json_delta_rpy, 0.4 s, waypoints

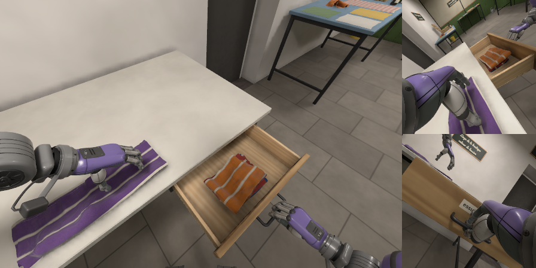R 282 -251 688, 47 40 -79, 60 51 62, 0, tips 16 44 122, 24 52 124, 4 50 122, -13 52 122. L 342 210 873, -1 -3 -100, -68 74 -1, 80, tips 15 1 125, 21 -94 126, 4 -94 125, -12 -94 122. Base. Head 0 52. Camera 171 0 1279, 62 0 -79, 0 -100 0

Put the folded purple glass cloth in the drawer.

{"right": {"position": {"x": -1.9, "y": -2.2, "z": 4.0}, "rotation": {"roll": -0.2, "pitch": 0.0, "yaw": -0.1}, "thumb": {"thumb_x": 4.4, "thumb_y": 29.0, "thumb_z": -16.8}, "index": {"index_x": -4.0, "index_y": -13.9, "index_z": -7.0}, "middle": {"middle_x": 0.3, "middle_y": -3.4, "middle_z": -1.9}, "ring": {"ring_x": 1.0, "ring_y": -5.3, "ring_z": -2.4}}, "left": {"position": {"x": -12.7, "y": 80.1, "z": -14.3}, "rotation": {"roll": 0.1, "pitch": 0.1, "yaw": 0.2}, "thumb": {"thumb_x": -0.2, "thumb_y": -0.5, "thumb_z": 0.0}, "index": {"index_x": -0.1, "index_y": 0.5, "index_z": 0.0}, "middle": {"middle_x": 0.0, "middle_y": 0.2, "middle_z": 0.0}, "ring": {"ring_x": 0.0, "ring_y": 0.4, "ring_z": 0.0}}, "base": {"forward": 0.0, "left": 0.1, "turn_left": 0.0}, "head": {"pan": 0.0, "tilt": 0.1}}
